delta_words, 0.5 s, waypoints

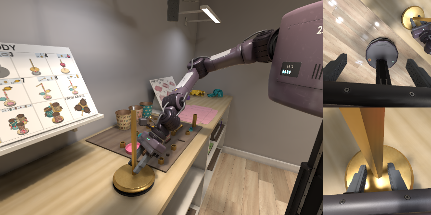R -81 378 508, -57 74 -35, -53 -1 85, 38. L 25 -77 286, 0 100 0, -12 0 99, 110. Base. Camera 443, 1 29 96, 100 -4 0

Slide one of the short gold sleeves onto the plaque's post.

R right 54 up 17 away 49 ccw 5 L right 1 tipaway 0 B500500500
